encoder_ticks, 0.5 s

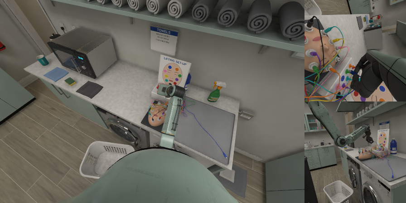R joints 9 20 95 24 -75 -89, 731 -36 194, 55 -32 -77, 39 92 -11, 0, tips 22 46 128, 25 68 130, 8 54 76, -13 52 67. Torso joints 839. Base. Camera 104 8 912, 60 7 -80, 11 -99 0
2151,2275,3134,2322,1198,1032,0,22,46,128,25,68,130,8,54,76,-13,52,67,839,0,0,2048

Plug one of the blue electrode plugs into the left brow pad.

2077,2249,3018,2281,1416,1010,0,26,64,119,29,47,116,8,54,76,-13,52,68,839,0,0,2048
